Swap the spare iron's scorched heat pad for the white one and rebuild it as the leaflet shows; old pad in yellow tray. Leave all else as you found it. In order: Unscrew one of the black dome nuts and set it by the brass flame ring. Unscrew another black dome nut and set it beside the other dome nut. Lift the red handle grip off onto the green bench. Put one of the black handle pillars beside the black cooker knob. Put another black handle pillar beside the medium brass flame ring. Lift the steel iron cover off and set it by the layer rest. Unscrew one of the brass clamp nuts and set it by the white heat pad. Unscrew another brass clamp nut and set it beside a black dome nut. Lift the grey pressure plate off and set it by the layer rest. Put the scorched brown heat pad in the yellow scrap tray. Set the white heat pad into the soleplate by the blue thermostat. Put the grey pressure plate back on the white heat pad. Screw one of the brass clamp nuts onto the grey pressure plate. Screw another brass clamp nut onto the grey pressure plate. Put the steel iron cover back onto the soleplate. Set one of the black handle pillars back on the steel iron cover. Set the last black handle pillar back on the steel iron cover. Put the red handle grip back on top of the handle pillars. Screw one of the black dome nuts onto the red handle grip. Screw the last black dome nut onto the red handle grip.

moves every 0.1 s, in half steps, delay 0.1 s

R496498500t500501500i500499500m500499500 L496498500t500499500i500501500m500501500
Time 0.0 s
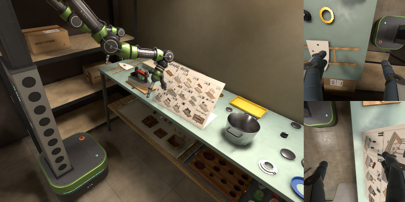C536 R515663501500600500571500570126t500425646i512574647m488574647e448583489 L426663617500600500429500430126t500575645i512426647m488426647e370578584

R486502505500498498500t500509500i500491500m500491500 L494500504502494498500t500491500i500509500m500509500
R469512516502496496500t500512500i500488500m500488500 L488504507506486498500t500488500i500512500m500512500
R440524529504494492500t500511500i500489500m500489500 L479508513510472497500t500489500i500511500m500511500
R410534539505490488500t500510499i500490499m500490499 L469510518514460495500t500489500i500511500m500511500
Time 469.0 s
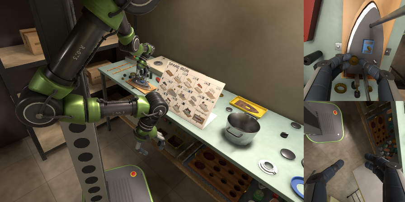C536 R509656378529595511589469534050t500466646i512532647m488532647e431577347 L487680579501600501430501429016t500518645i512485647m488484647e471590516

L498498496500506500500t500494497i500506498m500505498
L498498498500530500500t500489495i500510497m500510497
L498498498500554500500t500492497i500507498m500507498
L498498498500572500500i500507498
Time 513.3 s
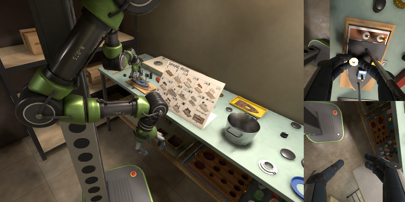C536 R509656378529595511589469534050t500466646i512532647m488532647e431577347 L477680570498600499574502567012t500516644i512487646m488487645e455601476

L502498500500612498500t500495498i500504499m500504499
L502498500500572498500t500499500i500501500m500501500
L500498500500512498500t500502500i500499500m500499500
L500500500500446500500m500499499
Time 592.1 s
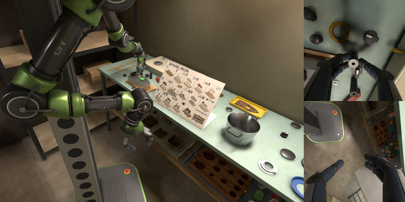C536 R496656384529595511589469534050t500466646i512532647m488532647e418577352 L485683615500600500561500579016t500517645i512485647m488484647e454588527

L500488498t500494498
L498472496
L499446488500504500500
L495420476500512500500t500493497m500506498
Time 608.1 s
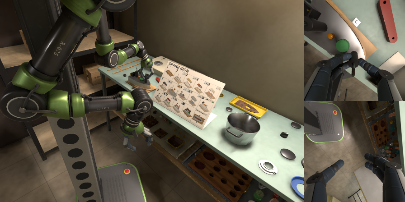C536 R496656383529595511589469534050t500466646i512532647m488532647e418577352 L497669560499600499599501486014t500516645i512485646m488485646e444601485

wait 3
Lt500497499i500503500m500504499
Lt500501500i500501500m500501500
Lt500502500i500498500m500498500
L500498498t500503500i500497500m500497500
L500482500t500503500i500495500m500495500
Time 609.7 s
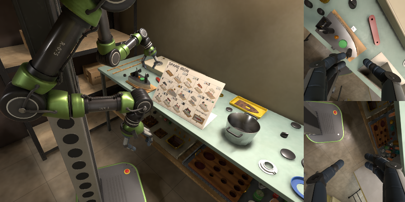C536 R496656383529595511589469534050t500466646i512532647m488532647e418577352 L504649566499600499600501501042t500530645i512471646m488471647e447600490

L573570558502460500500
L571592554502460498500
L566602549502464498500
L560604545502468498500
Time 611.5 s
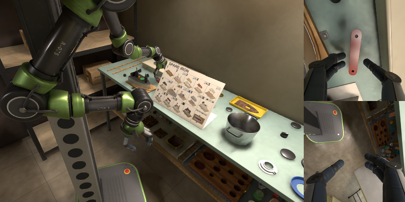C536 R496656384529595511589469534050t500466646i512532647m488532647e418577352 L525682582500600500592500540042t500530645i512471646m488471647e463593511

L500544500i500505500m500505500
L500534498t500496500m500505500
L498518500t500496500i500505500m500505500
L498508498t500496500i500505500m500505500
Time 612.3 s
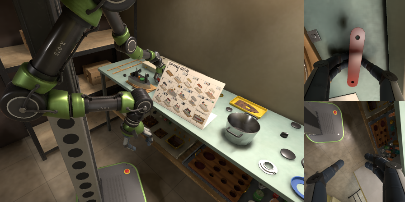C536 R496656383529595511589469534050t500466646i512532647m488532647e418577352 L525690582500600500592500540025t500523646i512480647m488480647e466591515

Lt500497499i500502499m500503499
Lt500493498i500505498m500505498
Lt500491497i500506498m500507498
Lm500506498
Li500507498m500507498
L498496498
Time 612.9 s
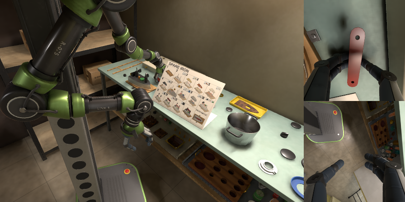C536 R496656384529595511589469534050t500466646i512532647m488532647e418577352 L526690582500600500592500540024t500521645i512481646m488481646e466591515

L494484498
L490468497500498500500
L474446497500494500500
L456428496500488500500
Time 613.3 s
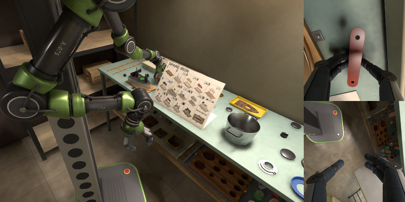C536 R496656384529595511589469534050t500466646i512532647m488532647e418577352 L524686582500600500591500541024t500521645i512481646m488481646e463593511

L434416495502484500500
L422412492500480500500
L412414491500478500500
L408416491500478500500
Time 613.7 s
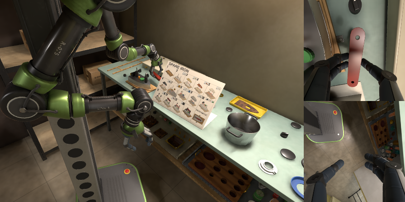C536 R496656383529595511589469534050t500466646i512532647m488532647e418577352 L512671581500600500586500551024t500521645i512481646m488481646e453598500

L406420493500476500500
L406422493500476500500
L410430493500476502500
L418438494500480502500
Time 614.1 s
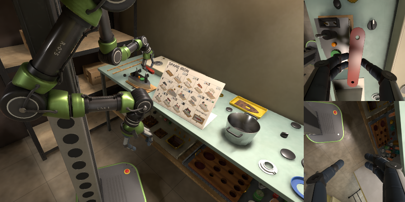C536 R496656384529595511589469534050t500466646i512532647m488532647e418577352 L497659580501600500579499561024t500521645i512481646m488481646e447600492

L436452495498484502500
L454468496498490500500
L476482499500494500500
hold
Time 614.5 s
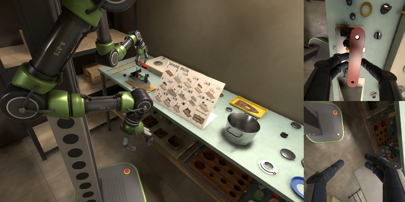C536 R496656383529595511589469534050t500466646i512532647m488532647e418577352 L486652580501600500573500568024t500521645i512481646m488481646e444601487

hold
L500498498500500502500
hold
hold
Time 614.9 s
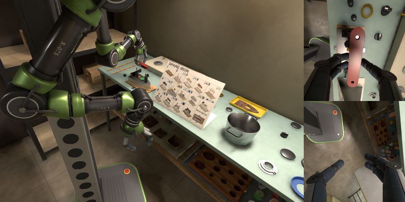C536 R496656383529595511589469534050t500466646i512532647m488532647e418577352 L486651579500600500573500569024t500521645i512481646m488481646e444601487

hold
L501502488
L501504476
L500508460
L502508452
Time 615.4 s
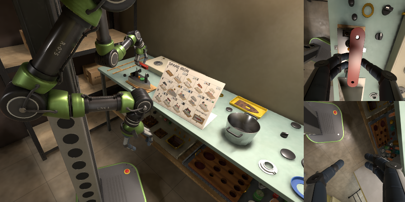C536 R496656384529595511589469534050t500466646i512532647m488532647e418577352 L486652577500600500573500569024t500521645i512481646m488481646e443601484

L500508454500500498500
L502506466
L501506480
L501508490
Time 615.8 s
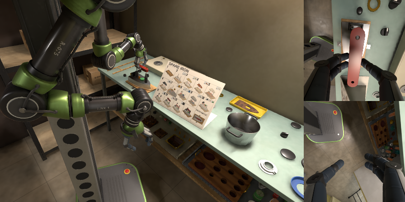C536 R496656383529595511589469534050t500466646i512532647m488532647e418577352 L486653570501600500573499569024t500521645i512481646m488481646e441601478

L500508496
L500508500
L500508500
L500508500
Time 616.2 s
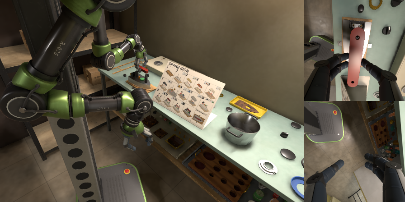C536 R496656383529595511589469534050t500466646i512532647m488532647e418577352 L486655570501600500573500569024t500521645i512481646m488481646e440601478

L500510500
L500508500
L500506498
hold
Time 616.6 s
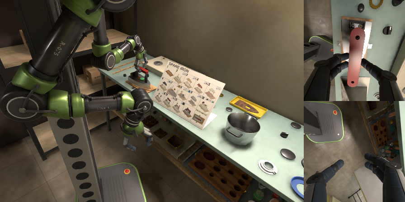C536 R496656383529595511589469534050t500466646i512532647m488532647e418577352 L486657570501600500573500569024t500521645i512481646m488481646e440601478

hold
hold
hold
L498512500
L498524500
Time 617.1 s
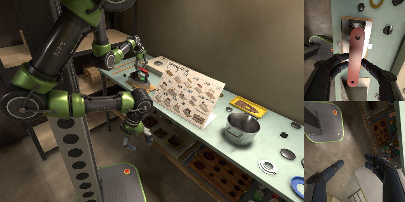C536 R496656383529595511589469534050t500466646i512532647m488532647e418577352 L486657569501600500573500569024t500521645i512481646m488481646e440601478

L500528500
L500524500
L500520498
L500516500
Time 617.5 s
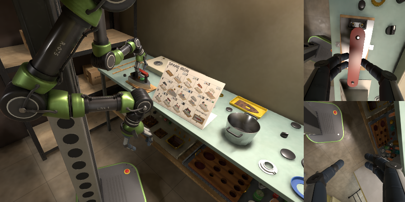C536 R496656383529595511589469534050t500466646i512532647m488532647e418577352 L486662570501600500573500569024t500522645i512481646m488481646e441601478

L500512498
hold
hold
hold
hold
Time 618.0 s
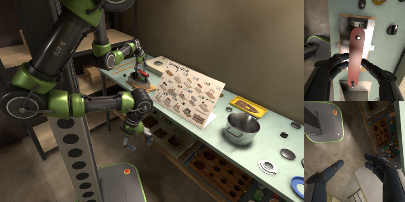C536 R496656383529595511589469534050t500466646i512532647m488532647e418577352 L486664570501600500573500569024t500522645i512480646m488480647e441601478

Lt500496499i500503499m500503499
Lt500499500i500501500m500501500
Lt500502500i500498500m500498500
L500498500t500503500i500497500m500497500
L500482500t500504500i500496500m500496500
L498462500t500507500i500492500m500492500
L496432504t500505500
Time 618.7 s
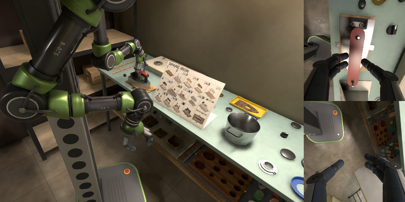C536 R496656383529595511589469534050t500466646i512532647m488532647e418577352 L486661570501600500573500569033t500526645i512476647m488476647e440601478

L489416509t500499500i500499500m500499500
L477416523500502500500t500497500
L460436538
L441470557500504502500i500501500m500501500
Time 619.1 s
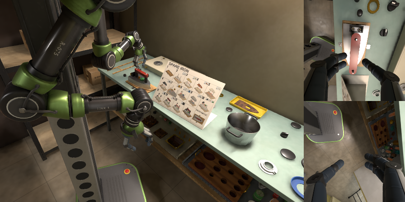C536 R496656383529595511589469534050t500466646i512532647m488532647e418577352 L483648573501600500573499568034t500526645i512475646m488475647e441601480

L426502574500504502500
L418532582500506502500
L418550582500506500500
L420564580
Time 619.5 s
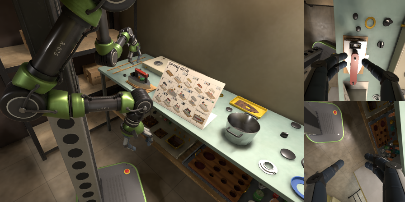C536 R496656383529595511589469534050t500466646i512532647m488532647e418577352 L469651586500600500575500566034t500526645i512475646m488475647e443601490

L422572576502504500500
L426580570502504502500
L430582566502504502500
L437584561500504500500
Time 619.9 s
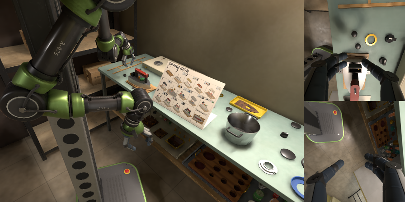C536 R496656384529595511589469534050t500466646i512532647m488532647e418577352 L456665599500600500577500564034t500526645i512475646m488475647e442599503

L445582551500504500500
L462568536
L477550521
L490526507
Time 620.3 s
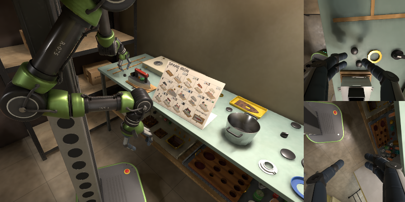C536 R496656384529595511589469534050t500466646i512532647m488532647e418577352 L449677607500600499578500562034t500526645i512475646m488475647e440595515

hold
hold
hold
hold
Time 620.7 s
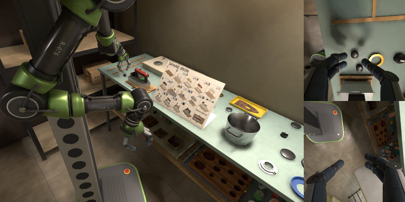C536 R496656383529595511589469534050t500466646i512532647m488532647e418577353 L448679607500600500578500562034t500526645i512475646m488475647e439594515

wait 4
L502498498
hold
hold
hold
L502512498
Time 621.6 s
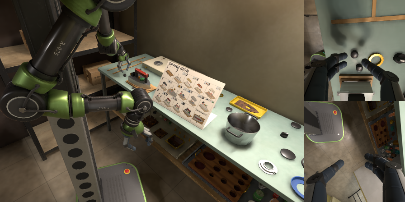C536 R496656384529595511589469534050t500466646i512532647m488532647e418577352 L448679607500600500578500562034t500526645i512475646m488475647e439594515

L504528498502500500500
L504542496
L504548496t500496500i500504500m500504500
L502544498i500505500m500505500
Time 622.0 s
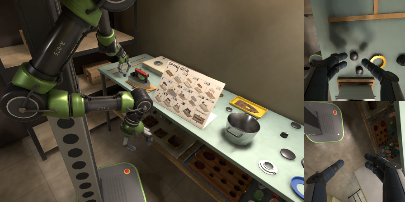C536 R496656384529595511589469534050t500466646i512532647m488532647e418577352 L449685607500600500578500562033t500525645i512475646m488475647e439593518

L502534498t500496500m500505500
L500520498t500496500i500505500m500505500
Lt500496500i500505500m500505500
Lt500496500i500505500m500505500
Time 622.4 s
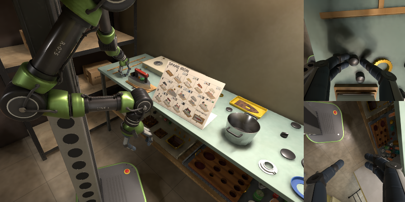C536 R496656384529595511589469534050t500466646i512532647m488532647e418577352 L449690607500600500578500562022t500520645i512481647m488481647e439592521

Lt500496500i500505500m500505500
Lt500501500i500505500m500501500
Lt500499500i500501500m500502500
Lt500495498i500503498m500504498
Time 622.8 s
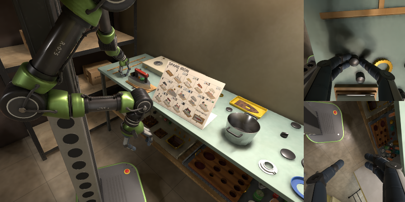C536 R496656384529595511589469534050t500466646i512532647m488532647e418577352 L449690607500600500578500562019t500520646i512485647m488483647e439592521

Lt500490497i500504498m500506498
Lt500492497m500505498
hold
Li500505498m500506498
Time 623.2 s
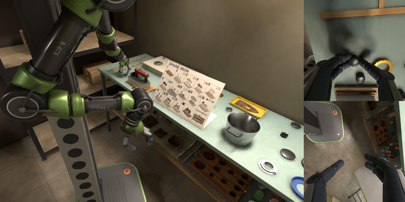C536 R496656384529595511589469534050t500466646i512532647m488532647e418577352 L449690607500600500578500562016t500517645i512484646m488484647e439592521

L502496498
L502480498
L504460494500498500500i500506498
L513430485500496500500t500493498
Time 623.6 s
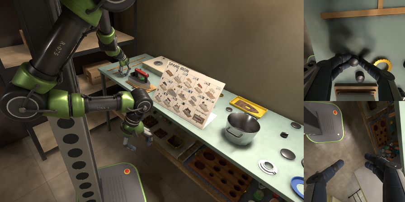C536 R496656384529595511589469534050t500466646i512532647m488532647e418577352 L449687607500600500578500563016t500518645i512485646m488484647e440593519

L525408473500494500500
L540394460500490500500m500507498
L551392449500486500500t500492497i500507498m500508497
L563398439500482500500
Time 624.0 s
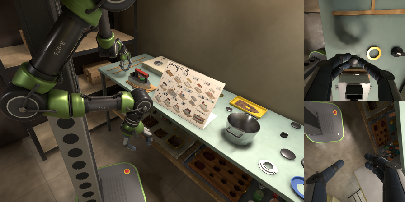C536 R496656384529595511589469534050t500466646i512532647m488532647e418577352 L454673603500600501575499566016t500517645i512485646m488484647e441597509

L570406434500480500500
L576416428498478500500
L578424424498478500500
L578436424500478500500
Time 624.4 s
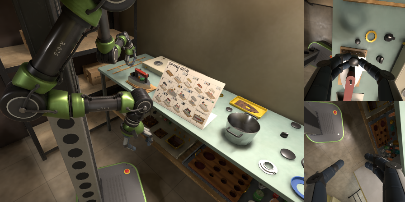C536 R496656383529595511589469534050t500466646i512532647m488532647e418577352 L468655590500600500566500575016t500517645i512485646m488484646e443601491

L574448430500480500500
L559468443500484498500
L540486460498490498500
L521498479
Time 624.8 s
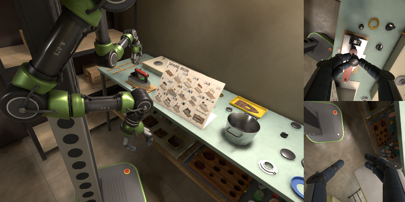C536 R496656383529595511589469534050t500466646i512532647m488532647e418577352 L479649579500600501558499582016t500517645i512485646m488484646e442601483

L508502492500498500500
hold
hold
hold
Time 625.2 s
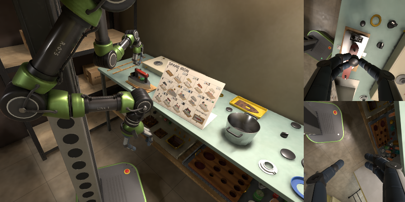C536 R496656383529595511589469534050t500466646i512532647m488532647e418577352 L480649578500600501557500582016t500517645i512485646m488484646e442601482

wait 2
L494510504500494500500
L487520509500490500500
L483526511500490500500
L486522509500492500500
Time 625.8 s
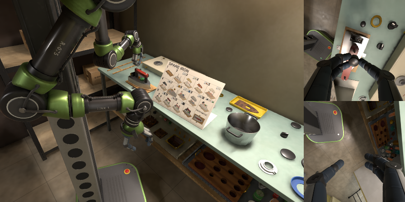C536 R496656383529595511589469534050t500466646i512532647m488532647e418577352 L479651579500600500554500584016t500517645i512485646m488484646e442601482

L492516506
L496510502
L500508500
L500506500
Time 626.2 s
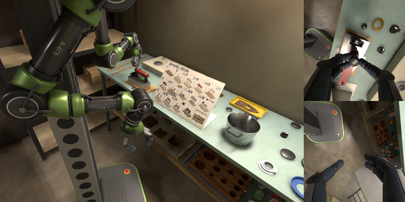C536 R496656383529595511589469534050t500466646i512532647m488532647e418577352 L477654580500600500552500586016t500517645i512485646m488484646e442601483

L500508500
L500508500
hold
hold
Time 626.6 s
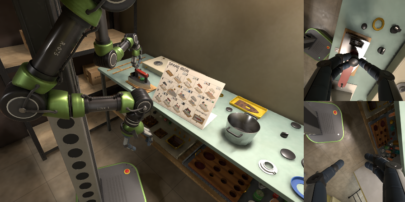C536 R496656383529595511589469534050t500466646i512532647m488532647e418577352 L477656580500600500552500586016t500517645i512485646m488484646e442601483

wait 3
L500502498t500489496i500510496m500510496
L500506498t500488496i500511496
L500508498
L500508500500506500500
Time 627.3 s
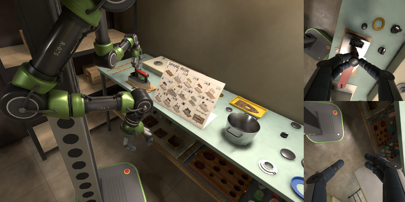C536 R496656383529595511589469534050t500466646i512532647m488532647e418577352 L477656580500600501552500586015t500517645i512485646m488485646e442601483

L500506498500540500500
L500504498500580500500
L500500498500614500500
L500500498500630500500
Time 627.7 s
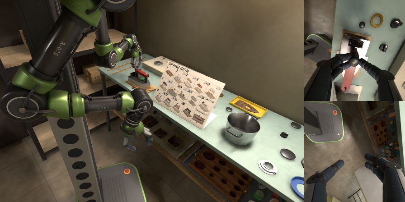C536 R496656383529595511589469534050t500466646i512532647m488532647e418577352 L477658580499600500574500568015t500517645i512485646m488485646e443601486

L500500498500636498500
L500500498500638498500
L500500498500638498500
L500500498500634500500t500489496i500509497m500508498
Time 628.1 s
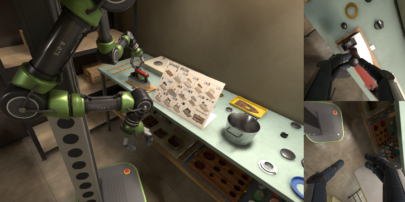C536 R496656383529595511589469534050t500466646i512532647m488532647e418577352 L477658580500600501600500493015t500517645i512485646m488485646e445600498

L500498498498600500500t500496499i500504499m500503499
L500498498498552500500t500501500i500499500m500499500
L500500500498482500500t500502500i500498500m500498500
L500500500500422500500t500503500i500498500m500498500
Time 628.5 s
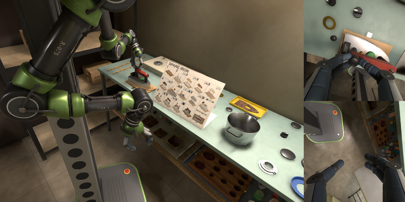C536 R496656384529595511589469534050t500466646i512532647m488532647e418577352 L477658580501600500583500444016t500518645i512484646m488484646e446598505

L500500500500382500500i500498500
L500498498500366500500
L500498498500362500500
L500498500502362500500
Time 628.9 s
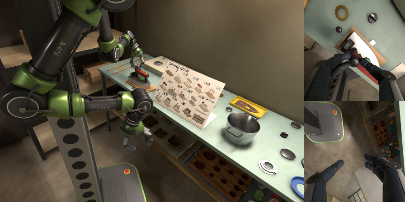C536 R496656384529595511589469534050t500466646i512532647m488532647e418577352 L477658580500600500600500497022t500521645i512482646m488482646e444600496

L500498500502366500500t500499500i500499500m500499500
L502498500504370500500t500500501i500501500m500500501
L502498502504400498500i500504500m500504500
L502498502504444498500
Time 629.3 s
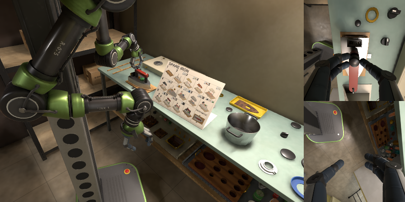C536 R496656383529595511589469534050t500466646i512532647m488532647e418577352 L477658580499600499564501577022t500521646i512482646m488482647e442601484

Li500504501m500506500
L500500500t500497499i500501500m500502500
L500502500500526500500t500492497i500504498m500505498
L502502498500566502500t500488495i500507496m500508496
